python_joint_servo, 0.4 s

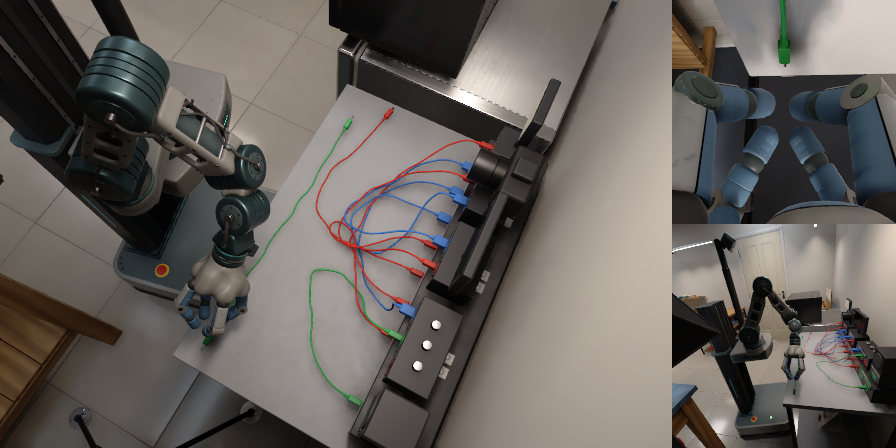R joints 78 -84 20 137 47 31 43, 313 -360 86, -18 -65 -74, 55 -69 47, 23, tips 0 -23 154, 19 0 153, 0 20 153, -20 0 153. Torso joints 559. Base. Camera 588 -470 1035, -9 37 -93, 96 27 2
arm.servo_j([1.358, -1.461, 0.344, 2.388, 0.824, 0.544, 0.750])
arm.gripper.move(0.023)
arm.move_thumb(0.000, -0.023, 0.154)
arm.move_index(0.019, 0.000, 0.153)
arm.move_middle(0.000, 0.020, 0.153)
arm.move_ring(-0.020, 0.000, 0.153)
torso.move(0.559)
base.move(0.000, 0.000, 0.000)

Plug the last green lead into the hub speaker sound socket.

arm.servo_j([1.365, -1.555, 0.683, 2.343, 0.920, 0.416, 0.958])
arm.gripper.move(0.037)
arm.move_thumb(0.000, -0.028, 0.158)
arm.move_index(0.028, 0.000, 0.158)
arm.move_middle(0.000, 0.028, 0.158)
arm.move_ring(-0.029, 0.000, 0.158)
